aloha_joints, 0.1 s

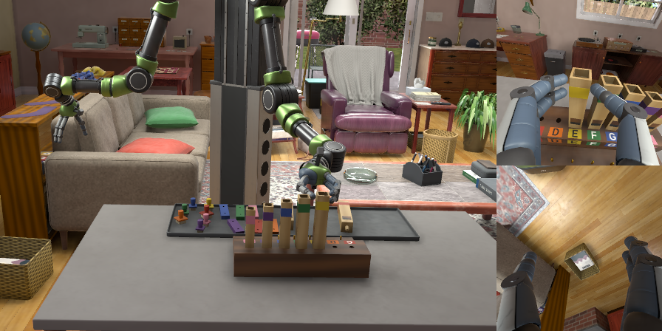R joints 55 13 78 -35 -112 -62, 275 -598 115, 0 0 -100, 100 0 0, 126, tips 0 -75 146, 12 74 147, -12 74 147. L joints 59 12 64 88 -63 -4, 529 665 210, 81 56 -19, 57 -82 1, 34, tips 0 25 145, 12 -25 146, -12 -25 146. Torso joints 786. Base. Camera 1790 1198 722, -81 -49 -31, -53 85 3
[1.029, 0.210, 1.122, 1.536, -1.108, -0.070, 0.27, 0.000, 0.025, 0.145, 0.012, -0.025, 0.146, -0.012, -0.025, 0.146, 0.962, 0.219, 1.368, -0.606, -1.961, -1.090, 1.00, 0.000, -0.075, 0.146, 0.012, 0.074, 0.147, -0.012, 0.074, 0.147, 0.786, 0.000, 0.000, 0.000]

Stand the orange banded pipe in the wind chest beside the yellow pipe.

[1.110, 0.160, 1.226, 1.360, -1.310, -0.141, 0.27, 0.000, 0.025, 0.145, 0.012, -0.025, 0.146, -0.012, -0.025, 0.146, 0.962, 0.218, 1.369, -0.606, -1.961, -1.090, 1.00, 0.000, -0.075, 0.146, 0.012, 0.074, 0.147, -0.012, 0.074, 0.147, 0.786, 0.000, 0.000, 0.000]
